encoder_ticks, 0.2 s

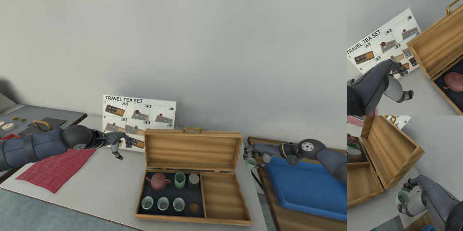R joints 40 69 -49 90 106 -49 -32, 529 -345 98, -4 23 -97, 79 60 10, 38, tips 15 20 124, 24 72 125, 7 73 125, -10 43 56, -22 42 51. L joints 90 72 -100 122 60 -48 56, 500 241 172, 0 -18 -98, -99 16 -3, 50, tips 15 -14 124, 24 -79 125, 7 -79 125, -10 -41 66, -21 -39 60. Torso joints 710. Base. Camera 138 4 637, 81 4 -59, 5 -100 0
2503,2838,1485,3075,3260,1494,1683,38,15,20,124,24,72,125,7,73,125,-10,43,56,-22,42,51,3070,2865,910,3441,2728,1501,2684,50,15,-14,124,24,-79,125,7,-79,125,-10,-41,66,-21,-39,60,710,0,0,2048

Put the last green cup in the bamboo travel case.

2450,2940,1465,3219,3280,1581,1724,23,15,35,122,23,65,124,6,66,124,-10,43,56,-21,41,51,3070,2865,910,3441,2728,1501,2684,50,15,-14,124,23,-79,125,7,-79,125,-10,-41,66,-21,-39,60,710,0,0,2048
